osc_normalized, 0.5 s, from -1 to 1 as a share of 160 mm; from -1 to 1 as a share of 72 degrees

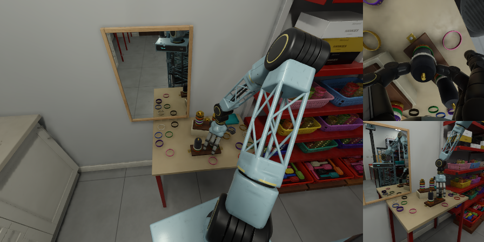R 563 -269 100, -1 2 -100, -58 82 2, 48, tips 0 -37 161, 30 95 176, 0 34 162, -30 95 176. Base. Camera 16 175 955, 66 -24 -71, -34 -94 0

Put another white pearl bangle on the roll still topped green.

[0.001, -0.006, -0.209, 0.000, 0.000, 0.000, 0.36, 0.000, -0.100, 0.044, 0.000, 0.000, 0.000, 0.000, 0.138, 0.063, 0.000, 0.000, 0.000, 0.000, 0.000, 0.000]
